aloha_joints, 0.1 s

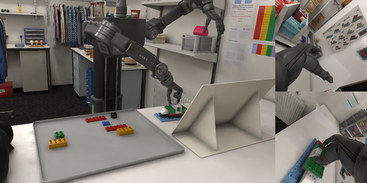R joints 94 17 -124 87 94 -20 -6, 525 35 71, 9 -3 -100, 28 96 0, 16, tips 17 20 104, 16 58 105, 6 38 52, -9 36 47, -18 35 43. L joints -17 124 36 108 102 -63 40, 499 300 424, 0 0 -100, -100 0 0, 81, tips 13 10 103, 18 -89 104, 3 -89 105, -11 -90 102, -24 -88 86. Torso joints 892. Base. Camera 1326 -808 471, -76 58 -29, 59 81 5
[-0.301, 2.158, 0.633, 1.885, 1.788, -1.104, 0.693, 1.00, 0.013, 0.010, 0.103, 0.018, -0.089, 0.104, 0.003, -0.089, 0.105, -0.011, -0.090, 0.102, -0.024, -0.088, 0.086, 1.636, 0.294, -2.160, 1.522, 1.648, -0.355, -0.111, 0.19, 0.017, 0.020, 0.104, 0.016, 0.058, 0.105, 0.006, 0.038, 0.052, -0.009, 0.036, 0.047, -0.018, 0.035, 0.043, 0.892, 0.000, 0.000, 0.000]

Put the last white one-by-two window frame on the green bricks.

[-0.300, 2.158, 0.633, 1.886, 1.787, -1.104, 0.695, 1.00, 0.013, 0.010, 0.103, 0.018, -0.089, 0.104, 0.003, -0.089, 0.105, -0.011, -0.090, 0.102, -0.024, -0.088, 0.086, 1.635, 0.293, -2.165, 1.520, 1.646, -0.351, -0.108, 0.20, 0.017, 0.019, 0.104, 0.017, 0.059, 0.105, 0.006, 0.038, 0.052, -0.009, 0.036, 0.047, -0.018, 0.034, 0.043, 0.892, 0.000, 0.000, 0.000]
